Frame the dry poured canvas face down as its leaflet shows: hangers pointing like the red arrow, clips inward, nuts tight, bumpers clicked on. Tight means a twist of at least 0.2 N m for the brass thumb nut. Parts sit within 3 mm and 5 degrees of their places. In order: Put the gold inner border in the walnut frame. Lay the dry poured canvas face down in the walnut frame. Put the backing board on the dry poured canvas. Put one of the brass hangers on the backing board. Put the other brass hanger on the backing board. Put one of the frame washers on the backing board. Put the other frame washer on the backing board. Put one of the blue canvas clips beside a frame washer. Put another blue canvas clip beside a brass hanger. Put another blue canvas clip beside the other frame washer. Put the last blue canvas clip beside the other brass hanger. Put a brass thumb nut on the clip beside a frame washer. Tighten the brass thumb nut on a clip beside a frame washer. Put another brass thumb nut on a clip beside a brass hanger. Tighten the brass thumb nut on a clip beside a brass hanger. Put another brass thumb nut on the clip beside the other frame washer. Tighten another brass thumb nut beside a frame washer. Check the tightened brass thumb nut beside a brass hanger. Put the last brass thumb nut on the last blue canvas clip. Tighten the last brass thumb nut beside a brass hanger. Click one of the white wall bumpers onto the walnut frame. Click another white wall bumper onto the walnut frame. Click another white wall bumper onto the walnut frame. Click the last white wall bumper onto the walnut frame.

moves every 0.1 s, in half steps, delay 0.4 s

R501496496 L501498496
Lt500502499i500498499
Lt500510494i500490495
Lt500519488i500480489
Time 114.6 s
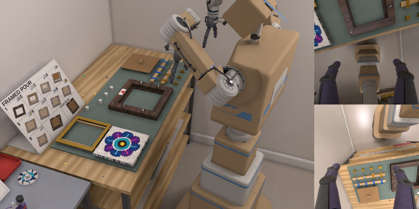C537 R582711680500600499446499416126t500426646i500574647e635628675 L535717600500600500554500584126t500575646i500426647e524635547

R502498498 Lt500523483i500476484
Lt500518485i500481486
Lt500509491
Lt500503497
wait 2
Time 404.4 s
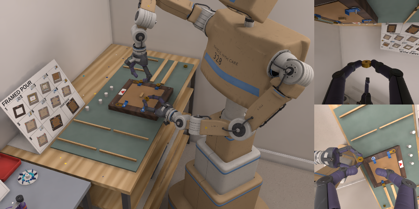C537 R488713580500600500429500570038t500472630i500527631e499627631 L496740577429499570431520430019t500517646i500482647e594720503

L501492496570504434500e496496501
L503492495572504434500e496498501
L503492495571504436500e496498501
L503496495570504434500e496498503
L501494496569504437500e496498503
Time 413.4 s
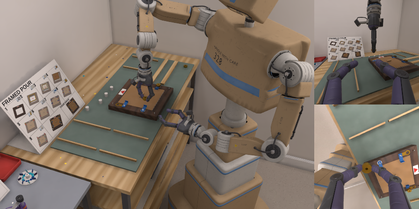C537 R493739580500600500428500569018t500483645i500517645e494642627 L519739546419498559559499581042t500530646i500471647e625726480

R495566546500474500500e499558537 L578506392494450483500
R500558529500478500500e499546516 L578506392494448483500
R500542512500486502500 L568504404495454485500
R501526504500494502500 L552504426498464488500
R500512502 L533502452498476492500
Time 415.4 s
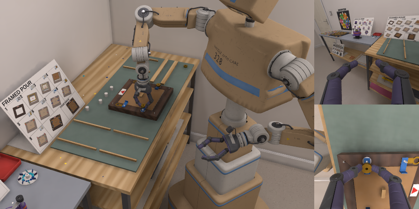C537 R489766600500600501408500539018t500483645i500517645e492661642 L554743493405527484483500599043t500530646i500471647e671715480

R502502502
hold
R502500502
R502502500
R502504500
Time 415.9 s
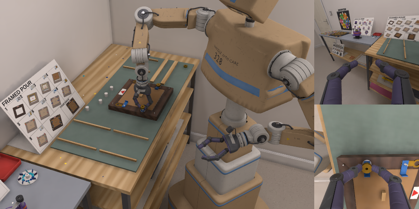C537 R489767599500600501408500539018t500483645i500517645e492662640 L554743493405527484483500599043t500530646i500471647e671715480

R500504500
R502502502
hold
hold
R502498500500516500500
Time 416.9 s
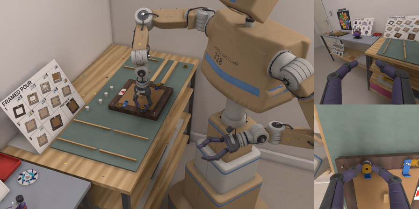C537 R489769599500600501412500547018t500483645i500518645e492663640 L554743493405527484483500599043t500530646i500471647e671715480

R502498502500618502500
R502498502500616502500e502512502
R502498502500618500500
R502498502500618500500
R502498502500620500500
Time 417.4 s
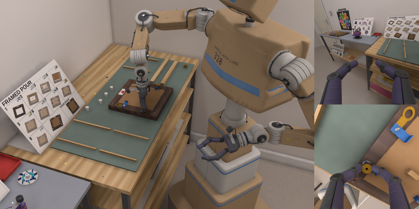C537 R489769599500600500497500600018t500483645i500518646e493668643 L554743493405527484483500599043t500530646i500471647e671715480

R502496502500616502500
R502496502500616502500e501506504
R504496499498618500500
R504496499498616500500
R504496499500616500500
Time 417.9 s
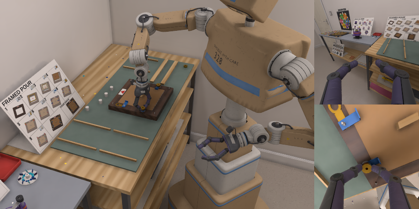C537 R489769600500600500587500549018t500483646i500518646e494672645 L554743493405527484483500599043t500530646i500471647e671715480

R504496499500620500500
R504496499500618500500
R504496499500616500500t500517493i500477491
R504496499498616500500e502506500
R504496499498618500500e497492496
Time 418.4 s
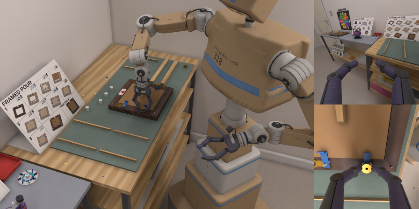C537 R489769600500600500584500445018t500483646i500517646e495675646 L554743493405527484483500599043t500530646i500471647e671715480

R504496497500618500500
R502496498500618500500
R502496498498616500500e500498498
R502496500498616500500
R502496498500618500500
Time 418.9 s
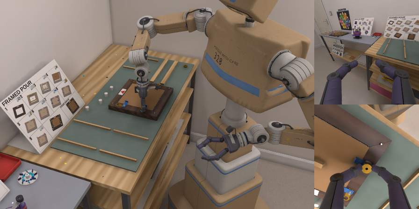C537 R489769600500600500490500400018t500483646i500517646e495677646 L554743493405527484483500599043t500530646i500471647e671716480

R502496498500618500500e502508498
R502496498500610502500t500513495i500482493
R502496500500574502500t500504498i500494498
R502492500t500499500i500501500
R502484500498492500500t500497500i500503500
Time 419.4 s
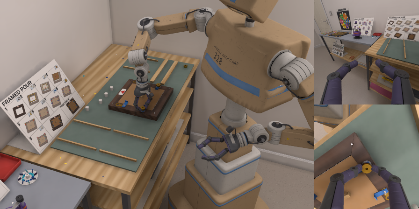C537 R489769599501600500408501461018t500483646i500517646e496678646 L554743493405527484483500599043t500530646i500471647e671715480

R502476500500464500500t500496500i500503500e492470500
R502482502500428500500e491468496
R500490502500398500500i500502500
R500496502502384500500
R502498502502380500500
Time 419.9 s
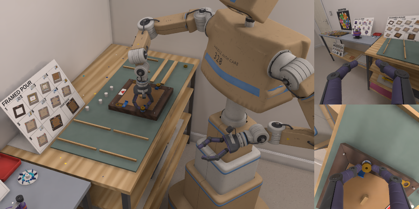C537 R489767599500600500402500481024t500479646i500520647e495676647 L554743493405527484483500599043t500530646i500471647e671715480

R502498500500382500500
R502498500500384500500e496486493
R502498502502384500500
R502496500500380500500t500499500
R502496502500384500500
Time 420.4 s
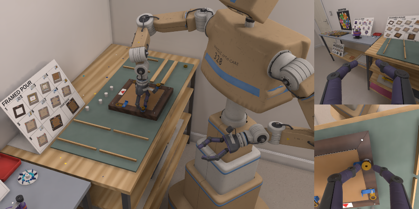C537 R489766599500600500466500406028t500478646i500522647e494673646 L554743493405527484483500599043t500530646i500471647e671716480

R502496502500382500500
R502498502502382500500
R502498502502380500500
R502496500500382500500
R502498500500380500500e496482491
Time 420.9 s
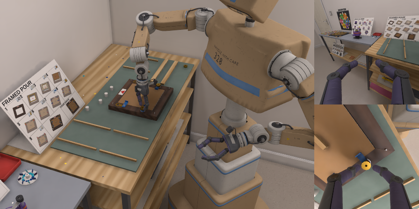C537 R489766599500600500567500426029t500477646i500522647e494669645 L554743493405527484483500599043t500530646i500471647e671715480

R502498500500382500500
R502496502500382500500
R502496502500382500500
R500498502500382500500
R502498502500382500500e498482488
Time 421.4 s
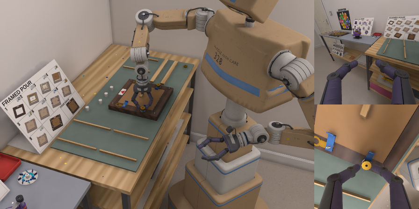C537 R489766599500600500599500516029t500477646i500522647e493667644 L554743493405527484483500599043t500530646i500471647e671715480

R502496502500384500500
R502496500500382500500e499492494
R500498500500382500500e500506502
R500500502500380500500
R500504502500388500500e500508500
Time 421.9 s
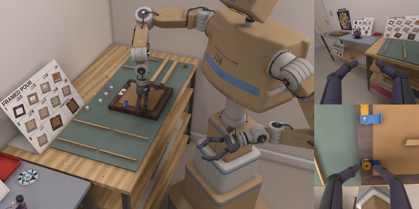C537 R489766599500600500521500598029t500477646i500522647e492662641 L554743493405527484483500599043t500530646i500471647e671715480

R502510500500416500500 Le498496502
R502512502500446500500e501514494
R502506500500474502500
hold
R502498502498498500500
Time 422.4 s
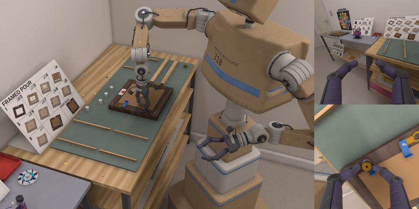C537 R489768599501600500429500571029t500477646i500522647e492663641 L554743493405527484483500599043t500530646i500471647e671716480

hold
hold
Rt500505500i500495500
hold
Rt500505500i500495500
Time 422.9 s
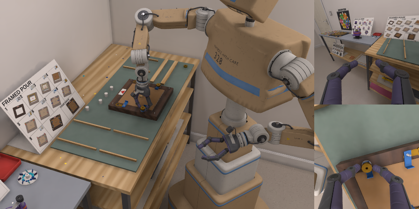C537 R489769599500600500421500562029t500477646i500522647e492664641 L554743493405527484483500599043t500530646i500471647e671715481

Rt500501499i500498499
R502498500t500507497i500489495
Rt500513494i500479491
R502496500500504500500t500516493i500475489
R502496500500516500500i500476490
R502496500500536500500
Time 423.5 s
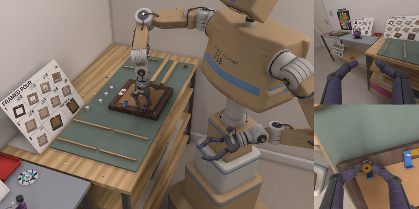C537 R489769599500600500421500562020t500481645i500518646e492664641 L554743493405527484483500599043t500530646i500471647e671715481

R502496500500572500500
R502496500500604500500
R502496500500616500500
R502496500500620502500
R502496500500620502500e501508506
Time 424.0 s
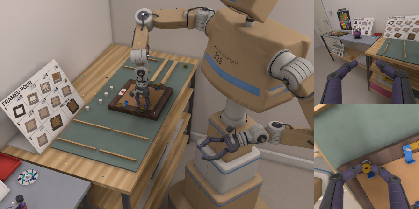C537 R489769599500600500443500582018t500482645i500517646e493666642 L554743493405527484483500599043t500530646i500471647e671715481

R502496500498622500500
R502496500498622500500
R502496500500620500500
R502496500500620500500
R502496500500620500500
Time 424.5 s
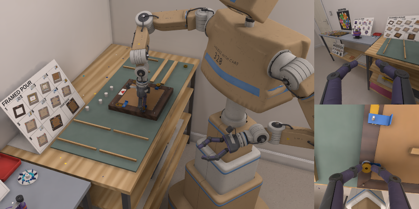C537 R489769600500600500548500588018t500482645i500517646e493670644 L554743493405527484483500599043t500530646i500471647e671716481

R502496500500620502500
R502496500500622502500e502508500
R502496500500620500500
R502496500498620500500
R502496500498620500500
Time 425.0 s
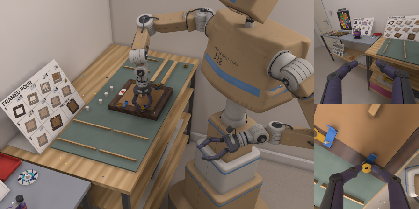C537 R489769600500600500600500507018t500482645i500517646e494673646 L554743493405527484483500599043t500530646i500471647e671716481

R502496500500622500500
R502496500500622500500e497494495
R502496500500620500500
R502496500500620500500
R502496500500622500500e500498498
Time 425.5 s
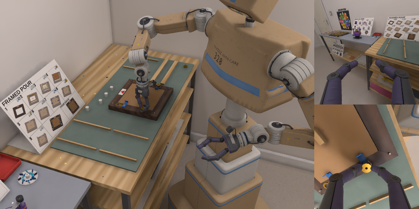C537 R489769599500600500540500409018t500482645i500517646e495677647 L554743493405527484483500599043t500530646i500471647e671715481

R502496502500622502500
R502496500500620502500
R502496500498620500500e502508502
R502496500498612500500t500512496i500482493
R502496500500574500500t500504499i500494498
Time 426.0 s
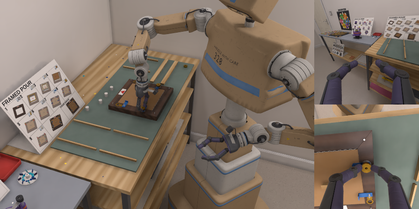C537 R489769599500600500435500424018t500482645i500517646e495677646 L554743493405527484483500599043t500530646i500471647e671715481

R502494500t500499500i500501500
R504486499500492500500t500497500i500503500
R502478500500466500500e492470500
R502482502500430500500e491468498
R502492502500398500500i500502500e495482497
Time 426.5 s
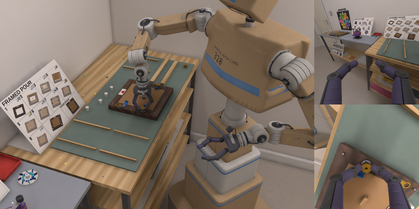C537 R489769599500600500401500490019t500481645i500517646e496679647 L554743493405527484483500599043t500530646i500471647e671715481

R502498502500384500500i500502500e497488495
R502498502502382500500t500499500i500502500
R502496500500382500500
R502498500500382500500i500501500
R502498502500380500500
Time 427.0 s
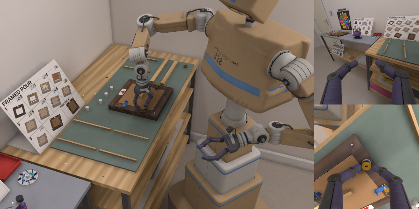C537 R489767599500600500430500429026t500478645i500521646e494673646 L555743493405527484483500599043t500530646i500471647e671715481

R502496502502384500500e496486491
R502496502502384500500
R502496500500382500500
R502498502500380500500
R500498502500380500500
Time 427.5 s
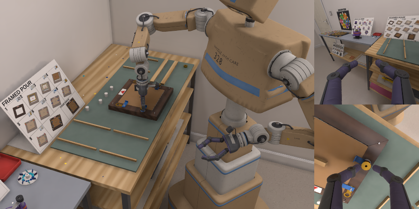C537 R489766599500600500521500402028t500477645i500522646e494671646 L554743493405527484483500599043t500530646i500471647e671715481

R502498500500384500500
R502496500500384500500
R502496500500384500500e496480489
R502498502500380500500
R502498502500382502500
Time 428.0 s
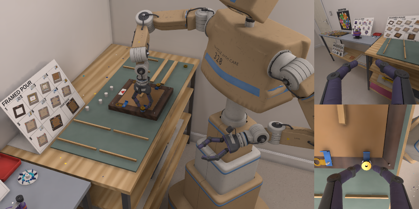C537 R489767600500600500597500474028t500477645i500522646e493668645 L554743493405527484483500599043t500530646i500471647e671715481

R502496500500382500500
R502496502502384500500
R500496500500382500500
R502498500500382500500
R500498502500382500500e500502500
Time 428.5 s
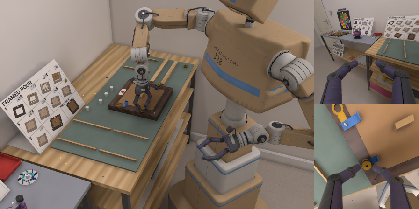C537 R489766599500600500559500580028t500477645i500522646e492664642 L554743493405527484483500599043t500530646i500471647e671716481

R500500502500382500500
R502504502500386500500e500506500
R502508500500414500500 Le498496500
R502514502500444500500e501516496
R500508500500474500500
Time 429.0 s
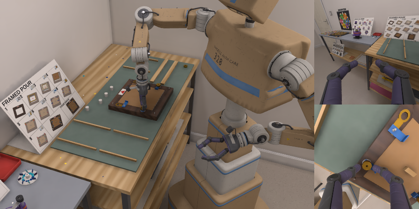C537 R489767600500600500456500590028t500477645i500522646e492662641 L554743493405527484483500599043t500530646i500471647e671716480

L502498502
hold
hold
Rt500504500i500496500
hold
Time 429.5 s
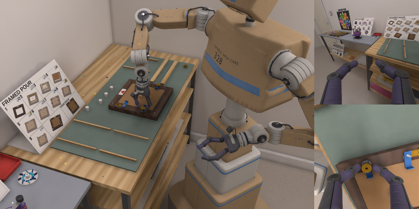C537 R489769599500600500420500561028t500477645i500522646e492664641 L554743493405527484483500599043t500530646i500471647e671715481

hold
Ri500496500
R502498502t500505498i500492497
Rt500511496i500482493
R502498502500502500500t500516493i500476489
R502496502500516500500
R504496501500536500500t500516494i500477490
R504496501500572500500
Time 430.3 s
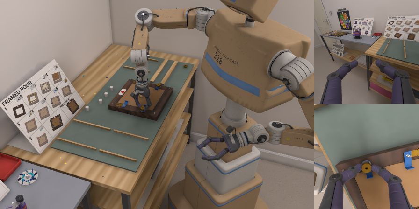C537 R489769599500600500421500561019t500481645i500518646e492664641 L555743493405527484483500599043t500530646i500471647e671715481

R502496502498604502500
R502496502500620502500
R504496501500622500500
R504498499500620500500
R504496499498622500500e501508506
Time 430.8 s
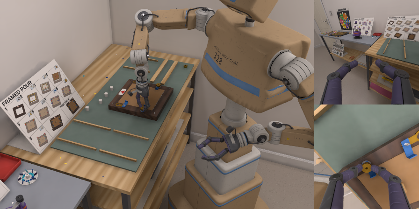C537 R489769599500600500449500586018t500482645i500517646e492666642 L554743493405527484483500599043t500530646i500471647e671715481

R504496499498622500500
R504496499500620500500
R504496499500622500500
R504498497500620500500 L502498500
R502496498500620500500
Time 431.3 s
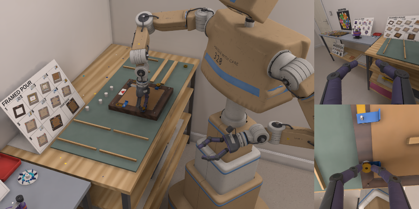C537 R489769600500600500564500577018t500482645i500517646e493670645 L555743493405527484483500599043t500530646i500471647e671716481

R502496498500622500500
R502498498500620500500e502508500
R502496498500622502500
R502496498500622502500
R502496498498622500500
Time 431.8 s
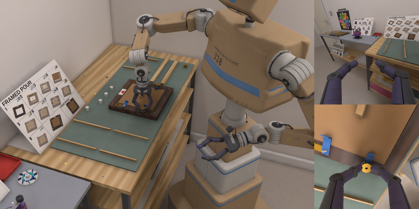C537 R489769600500600500599500488018t500482645i500517646e494674646 L554742493405527484483500599043t500530646i500471647e671716481

R500496498498620500500e500500500
R500496498498620500500
R500496498500620502500e500500498
R500496500500620500500e497492496
R500496500498618500500
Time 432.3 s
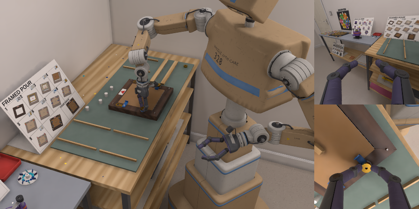C537 R489769599500600500521500402018t500482645i500517646e495677646 L554742493405527484483500599043t500530646i500471647e671716481

R500496500498620502500
R502496500500620502500
R502496502500614500500t500513495i500483493
R502496502498574500500t500504499i500494498
R502494502t500499500i500501500
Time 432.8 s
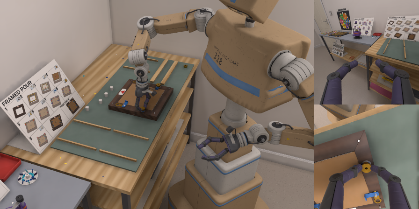C537 R489769599500600500422500437018t500482645i500517646e495677647 L554742493405527484483500599043t500530646i500471647e671716481

R502486500500490500500t500497500i500503500e495484495
R502478500500464500500t500497500e490468492
R502482500500430500500e491468494
R502494502502400500500i500502500
R502498502502384500500t500499500i500502500
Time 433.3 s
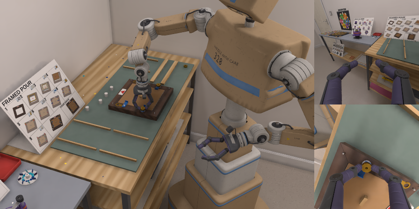C537 R489769599500600500401500487021t500481646i500519646e496679647 L554742493405527484483500599043t500530646i500471647e671715481

R502498502500382500500
R502496500500382500500t500499500
R504496499500382500500e496486491
R504498499502384500500i500501500
R502498500502380500500
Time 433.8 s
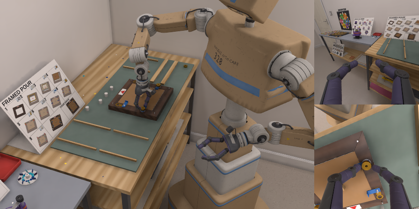C537 R489767599500600500449500414027t500478646i500521646e494673646 L554743493405527484483500599043t500530646i500471647e671716481

R502498502500380500500
R502496502500380500500
R502496502500384500500
R502498502502384500500
R500498500500382500500
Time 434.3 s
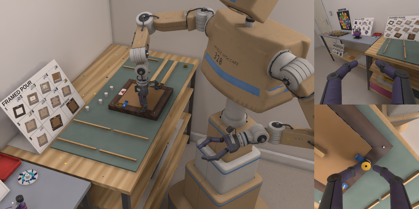C537 R489767599500600500554500416028t500477646i500522646e494670645 L554743493405527484483500599043t500530646i500471647e671715481

R500496502500382500500e496482491
R502496502500384500500
R502496502500382500500
R502498502500382500500
R502498502500382500500
